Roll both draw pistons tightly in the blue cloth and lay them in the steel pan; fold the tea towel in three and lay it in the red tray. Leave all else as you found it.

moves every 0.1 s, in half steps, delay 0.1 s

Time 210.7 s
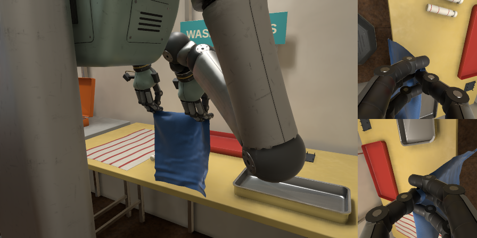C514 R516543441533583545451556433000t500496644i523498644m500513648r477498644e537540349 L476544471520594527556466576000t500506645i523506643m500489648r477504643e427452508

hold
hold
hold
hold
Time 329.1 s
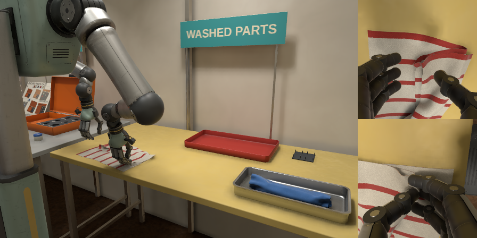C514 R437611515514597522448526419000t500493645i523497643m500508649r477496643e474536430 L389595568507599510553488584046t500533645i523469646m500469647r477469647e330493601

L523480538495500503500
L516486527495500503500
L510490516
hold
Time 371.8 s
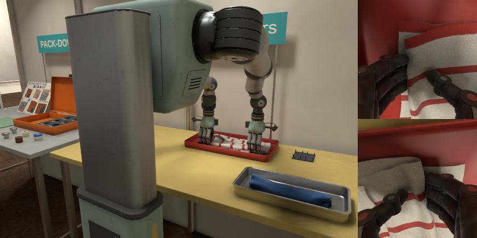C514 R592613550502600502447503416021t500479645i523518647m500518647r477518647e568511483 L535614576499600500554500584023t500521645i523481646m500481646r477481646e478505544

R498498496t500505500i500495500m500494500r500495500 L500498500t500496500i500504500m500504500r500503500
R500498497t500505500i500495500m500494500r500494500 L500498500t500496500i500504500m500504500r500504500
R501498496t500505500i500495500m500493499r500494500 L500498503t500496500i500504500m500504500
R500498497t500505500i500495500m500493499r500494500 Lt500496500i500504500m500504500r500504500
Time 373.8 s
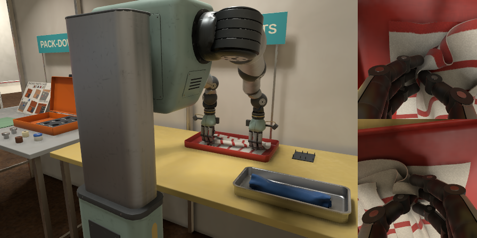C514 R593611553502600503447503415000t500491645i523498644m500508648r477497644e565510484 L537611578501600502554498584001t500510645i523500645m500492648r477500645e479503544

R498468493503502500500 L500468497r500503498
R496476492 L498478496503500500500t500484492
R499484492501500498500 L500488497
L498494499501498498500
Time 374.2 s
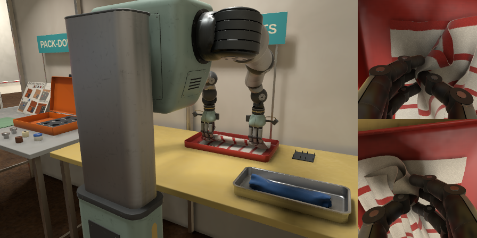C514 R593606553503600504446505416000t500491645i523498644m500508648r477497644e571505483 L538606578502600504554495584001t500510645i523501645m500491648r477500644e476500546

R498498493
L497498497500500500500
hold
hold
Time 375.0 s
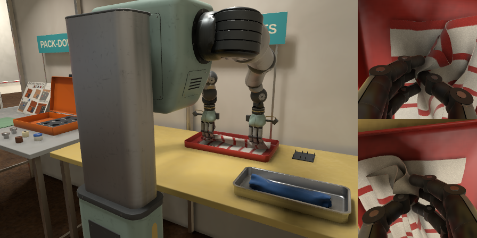C514 R593606553503600504447505416000t500491645i523498644m500508648r477497644e571505483 L538606578502600504554495584001t500510645i523501645m500491648r477500644e476500547

L497498495
hold
hold
hold
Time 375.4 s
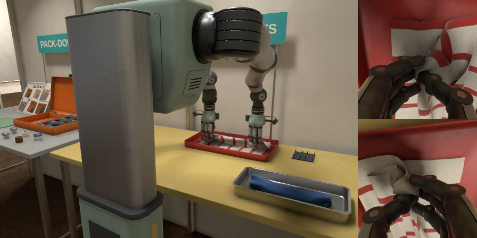C514 R592606553503600504447505416000t500491645i523498644m500508648r477497644e572504482 L537606578502600504554495584001t500510645i523501645m500491648r477500644e476499547

L498498499
hold
R498494493 L498496499
R500484494504500498500 L502484504503500497500
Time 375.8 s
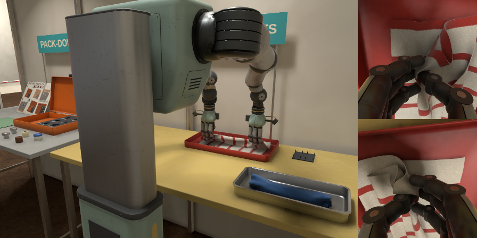C514 R592606553503600504447505416000t500491645i523498644m500508648r477497644e572504482 L538606578502600504554495584001t500510645i523501645m500491648r477500644e476500547

R503472500507500495500 L506470508505500497500
R505458504511500493500 L511456515510500495500
R505448510514500493500 L514448520511500493500
R508442512514500493500 L518444525511500493500
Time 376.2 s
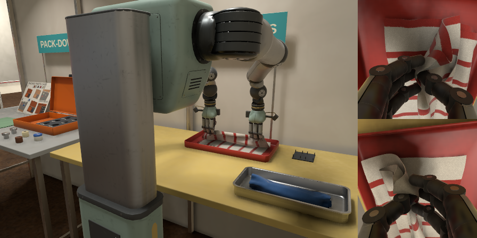C514 R594598555507599512447514416000t500492645i523498644m500508648r477496644e582497477 L540598582506599510553488584001t500510645i523501645m500491648r477500644e473494548

R507446514512500492500 L519446527511500493500
R510450516511500493500 L521448531511500493500
R511454517510500495500 L520454532509500492500
R511462515507500495500 L518462525508500494500
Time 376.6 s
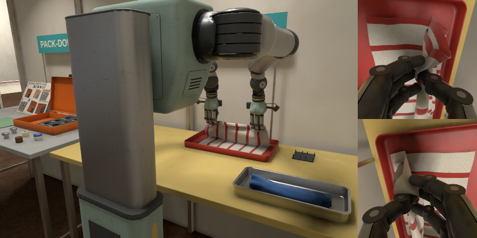C514 R596588558512598519448522418000t500492645i523498644m500508648r477496643e586492475 L544588588510598517553481583001t500509645i523501645m500491648r477500644e473490549

R508474509 L510472519507500495500
R503484503503500500500 L505486507
hold
hold
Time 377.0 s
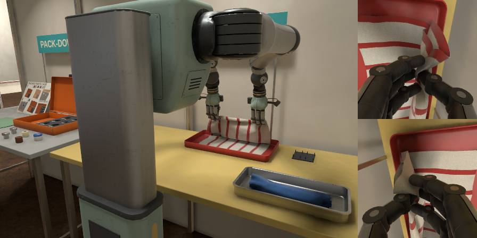C514 R598584560513597522448525418000t500492645i523498644m500508648r477495643e587489474 L547584592513597520552476582001t500509645i523501645m500491648r477500644e474488549

hold
hold
hold
R497500500
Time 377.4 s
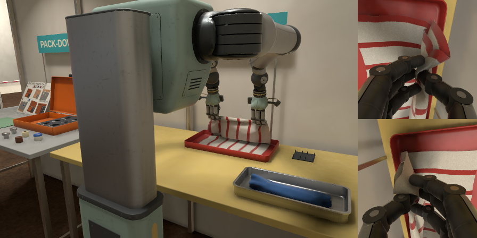C514 R598584560513597522448525418000t500492645i523498644m500508648r477495643e587489474 L547584592513597520552476582001t500509645i523501645m500491648r477500644e474488549

R499500502
hold
hold
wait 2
R492504488497500500500 L493504489499500502500
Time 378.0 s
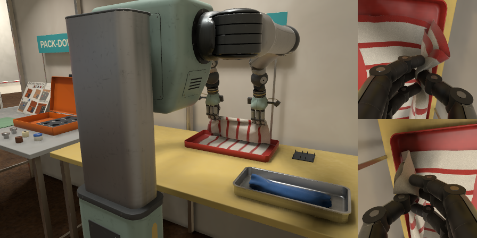C514 R598584561513597522448525418000t500492645i523498644m500508648r477495643e586489474 L547584592513597520552476582001t500509645i523501645m500491648r477500644e474488549

R487512478496500502500 L487512481497500503500
R479522466492500504500 L479522472493500505500
R474526460490500505500 L477526465490500505500
R472532458489500507500 L474532462490500505500
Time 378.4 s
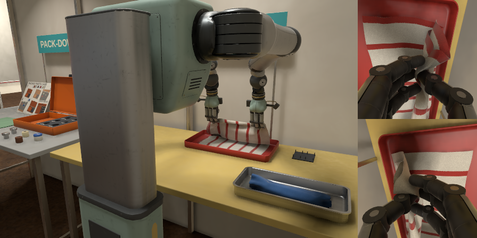C514 R594588555511598516448520417000t500492645i523498644m500508648r477495643e588491473 L544588587510598516553481583001t500509645i523501645m500491648r477501644e472489549

R474536460489500507500 L476536464492500506500
R476540464492500506500 L479542469492500506500
R480546468492500506500 L480546470492500504500
R483548470493500505500 L482546475493500505500
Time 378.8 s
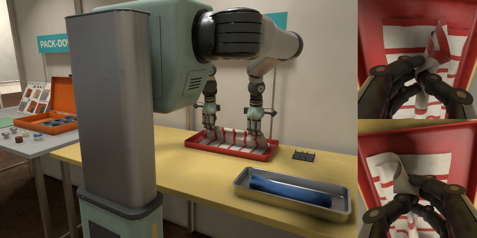C514 R589598548506599510447511416000t500492645i523498644m500508648r477495643e589496472 L539598580506599510554489584001t500509645i523501645m500491648r477501644e471494550

R482546475493500505500 L482546477495500503500
R488542480 L487542481496500502500
R492538485497500500500 L488540487
R493532486497500500500 L491532489499500502500
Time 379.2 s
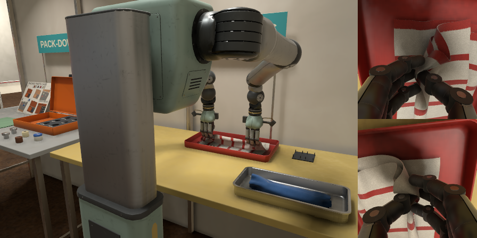C514 R586608543504600506447507416000t500492645i523498644m500508648r477495643e588501472 L536607576504600507554492584001t500509645i523501645m500491648r477501644e472500549

R495522490 L494522492499500502500
R498510493 L497510495
hold
R500498497
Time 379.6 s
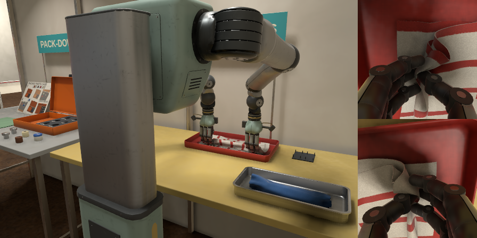C514 R586611542504600505447506416000t500492645i523498644m500508648r477495643e587503473 L536611575503600506554493584001t500509645i523501645m500491648r477501644e472502548

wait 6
Rt500512494i500501501m500489496r500502501 Lt500487493i500501499m500511495r500500499
R498496496t500502497i500509502m500498497r500511502 L497498497t500497497i500492501m500502497r500492502
Rt500490500i500517503m500508499r500516503 Lt500508499i500484501m500493498r500483502
R498498496t500486501i500517502m500511499r500520503 L497498495t500513500i500483501m500490498r500482502
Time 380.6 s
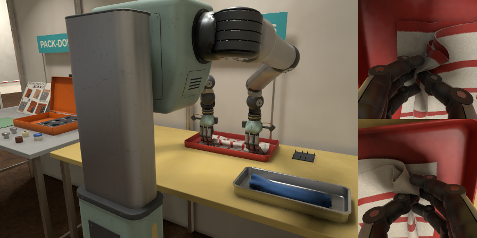C514 R586611542504600505447506416000t500492645i523500645m500509648r477498644e587503472 L536611575503600506554493584001t500509645i523499645m500490648r477498644e472502548

R497498495t500486501i500515501m500511500r500518502 Lt500514501i500485501m500489499r500487501
R497498495t500492501m500506500r500511501 L497498495t500508501i500492501m500493500
R498498493t500497500i500504500r500505500 L495496493m500497501
R496498492499500502500 L492496491499500502500
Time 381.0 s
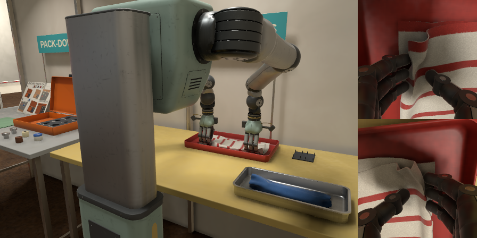C514 R586611542504600505447507416023t500479645i523519646m500520647r477520647e588503472 L535611574503600506554493584024t500521645i523481646m500480646r477481646e471502549

R492496488 L489496485
R489494483499500502500 L487496481497500500500m500501500
R487494478496500502500 L487496481496500502500
R486494480 L488492480
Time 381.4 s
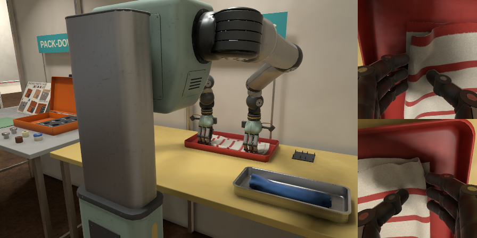C514 R584610539503600504447505416024t500479645i523520646m500520647r477520647e589503470 L533610572503600504554495584024t500522645i523481646m500480647r477480646e469501550

R487486481497500503500 L488484480497500503500
R488472480497500503500 L487472481496500502500e498480506
R490452478496500502500 L486452483496500502500
R492434475496500502500 L480436483
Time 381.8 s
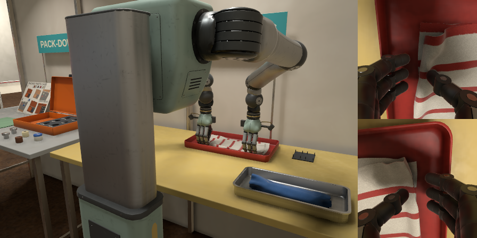C514 R582606535501600502447502415024t500479645i523520646m500520647r477520647e593499468 L531606568501600502554498584024t500522645i523481646m500480647r477480646e466497552

R493424465 L471426478497500503500
R488422456499500502500e531446469 L462422471
R484424439 L453424460
R480430431e532440459 L446430452e442452513
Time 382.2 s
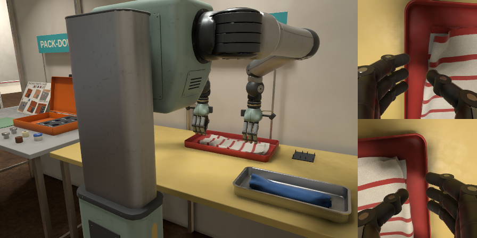C514 R580590528500600501447501415024t500479645i523520646m500520647r477520647e601488460 L524590563500600501554500584024t500522645i523481646m500480647r477480646e456487555

R482444438497500500500e521442466 L451444456e457450508
R485460453e511460478 L463458469e471462504
R492480475 L482478485e489484501
R498494493499500502500 L495494496e500498500
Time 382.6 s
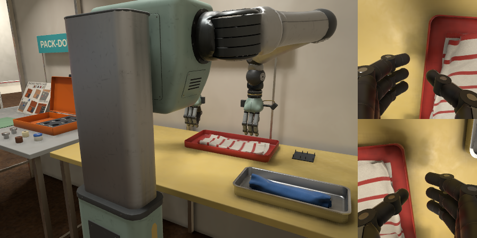C514 R577580516500600500447500415024t500479645i523520646m500520647r477520647e604479454 L516580555500600501554499584024t500522645i523481646m500480647r477480646e449479557

Le507498498
hold
hold
hold
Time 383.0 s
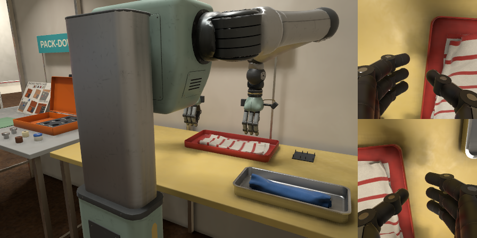C514 R577580516500600500446499416024t500479645i523520646m500520647r477520647e605479454 L515580555499600500554500584024t500522645i523481646m500480647r477480646e448478556

hold
hold
hold
hold
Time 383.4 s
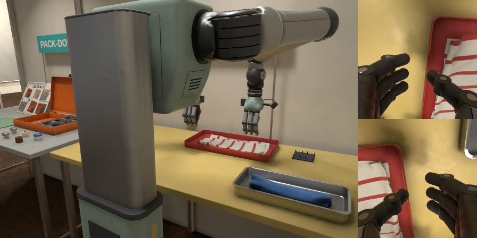C514 R577580516500600500447500416024t500479645i523520646m500520647r477520647e605479454 L515580555499600500554500584024t500522645i523481646m500480647r477480646e448478556

hold
hold
hold
hold
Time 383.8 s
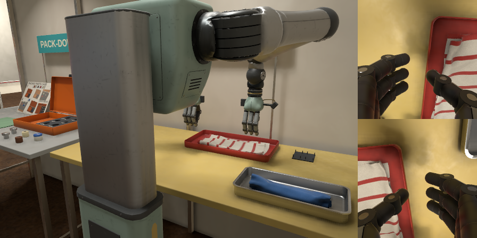C514 R577580516500600500447499415024t500479645i523520646m500520647r477520647e605479454 L515580555499600500554500584024t500522645i523481646m500480647r477480646e448478556

hold
hold
hold
hold
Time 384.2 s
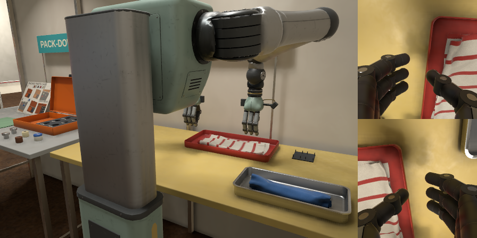C514 R577580516500600500447499415024t500479645i523520646m500520647r477520647e605479454 L515580555499600500554500584024t500522645i523481646m500480647r477480646e448478556

done
